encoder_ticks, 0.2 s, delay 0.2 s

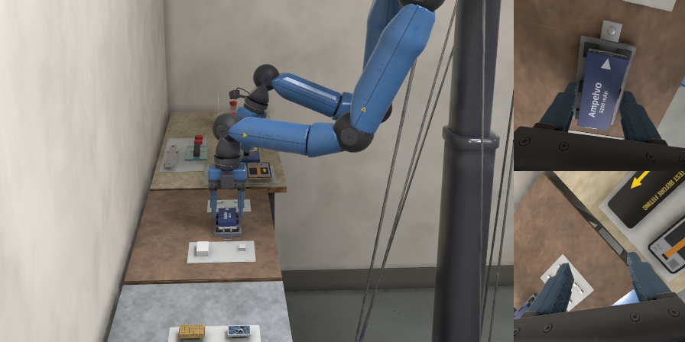R joints 5 -4 116 0 -90 -150, 481 -250 130, 37 -4 -93, -53 -82 -18, 73. L joints -21 17 77 0 -93 111, 515 50 43, 2 0 -100, -100 0 -2, 58. Torso joints 802. Base. Camera 510 1962 751, -4 -95 -30, -100 4 -1
2102,2001,3372,2045,1022,341,73,1810,2243,2923,2045,989,3309,58,802,0,0,2048

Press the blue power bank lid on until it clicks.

2102,2001,3371,2045,1023,341,73,1809,2243,2944,2045,968,3309,58,802,0,0,2048
